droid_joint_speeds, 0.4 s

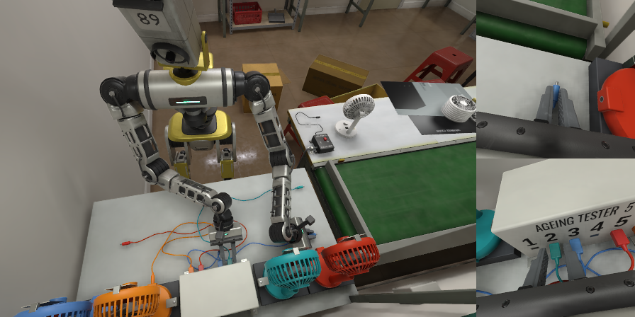R joints 33 -9 -58 73 -18 -68 -122, 530 99 55, 76 8 -65, 10 -99 0, 27. L joints 28 23 -24 70 -16 -104 -77, 463 429 16, -7 75 -66, 99 10 0, 10. Torso joints 417. Base. Camera 652 99 885, -55 7 -83, 9 100 2

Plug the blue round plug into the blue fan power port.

[-0.07, 0.08, -0.02, 0.48, 0.01, -0.36, -0.10, 0.76, 0.03, 0.02, -0.04, 0.39, 0.00, -0.21, -0.14, 1.00, 0.000, 0.000, 0.000, 0.000]
